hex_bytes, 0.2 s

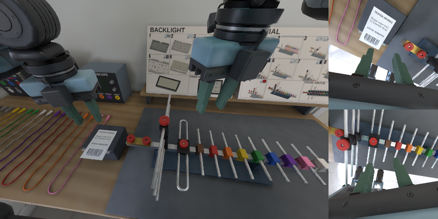R 101 148 182, -1 100 1, 95 1 30, 39. L -203 213 204, 1 100 1, 98 -1 19, 38. Base. Camera 428, 0 67 75, 100 0 0

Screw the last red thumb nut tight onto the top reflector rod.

7918F17B1800800800A65800800800800800800A77800800800
